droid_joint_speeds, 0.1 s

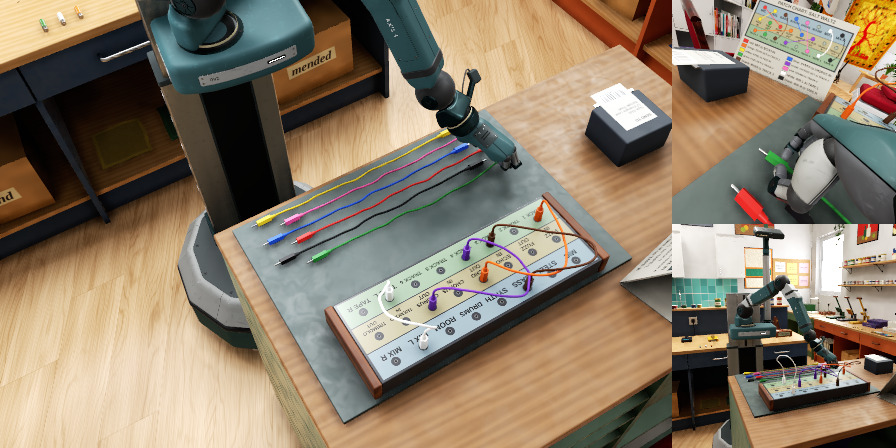R joints -45 52 102 -17 34, 472 464 24, -12 35 -93, 95 32 0, 2, tips 18 33 107, 19 55 109, 7 45 63. Torso joints 706. Base. Camera 1245 -135 1147, -56 16 -81, 38 92 -7

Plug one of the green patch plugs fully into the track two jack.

[-0.02, -0.41, 0.15, 0.21, -0.28, 1.00, 0.000, 0.000, 0.000, 0.000, 0.000, 0.000, 0.000, 0.000, 0.000, -0.001, 0.000, 0.000, 0.00]
